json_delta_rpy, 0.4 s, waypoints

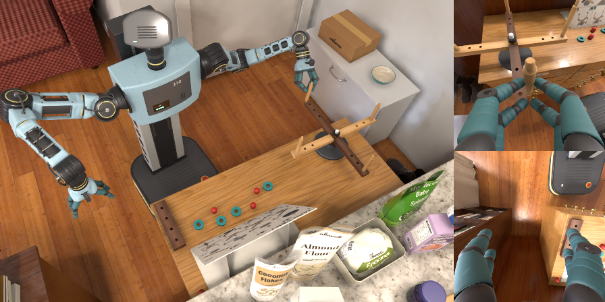R 322 -426 932, 0 0 -100, 0 100 0, 112, tips 19 -66 131, 19 66 131, -19 66 131, -19 -66 131. L 288 592 861, 67 -22 -70, -31 -95 1, 11, tips 19 14 131, 19 -14 131, -19 -9 129, -19 9 129. Base. Camera 1011 -355 2087, -44 31 -84, 56 83 2

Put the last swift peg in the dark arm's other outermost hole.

{"right": {"position": {"x": 0.3, "y": -0.1, "z": -0.1}, "rotation": {"roll": 0.0, "pitch": 0.1, "yaw": 0.0}}, "left": {"position": {"x": 5.3, "y": 15.8, "z": -12.6}, "grip": 0.00, "thumb": {"thumb_x": 0.0, "thumb_y": -4.2, "thumb_z": -1.3}, "index": {"index_x": 0.0, "index_y": 7.7, "index_z": -3.0}, "middle": {"middle_x": 0.0, "middle_y": 0.5, "middle_z": 0.1}, "ring": {"ring_x": 0.0, "ring_y": 0.6, "ring_z": 0.3}}, "base": {"forward": 0.0, "left": 0.3, "turn_left": 0.0}}
